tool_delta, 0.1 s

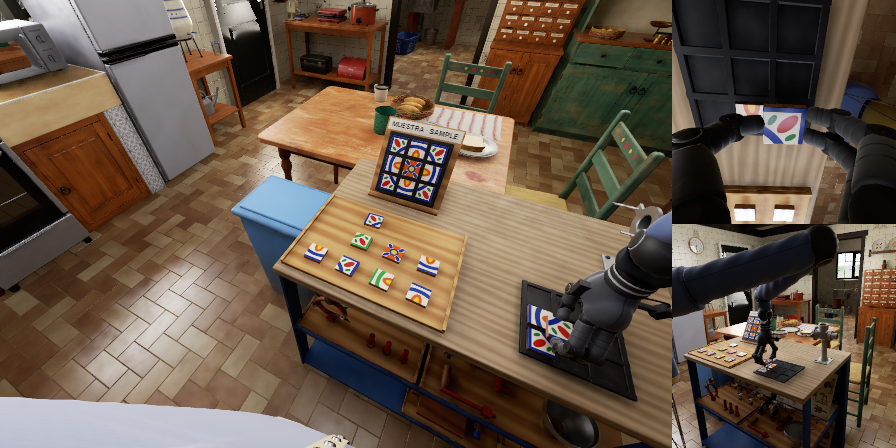R 476 580 252, -1 100 -2, -45 -2 -89, 48, tips 0 -35 162, 15 35 164, -15 35 164. Base. Camera 647, 0 71 70, 100 1 0

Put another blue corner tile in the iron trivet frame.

R564508509500501500485t500504498i500497500m500496499 B500500500
